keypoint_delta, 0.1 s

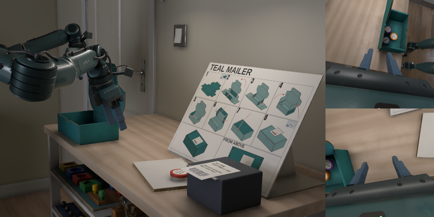R -132 264 1165, 29 94 20, 53 1 -85, 64. L -291 166 1551, 33 77 -54, -85 0 -53, 36. Base. Camera 1204, 0 18 98, 100 -1 0

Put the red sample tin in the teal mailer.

R530504458503501500503500500 B500500500
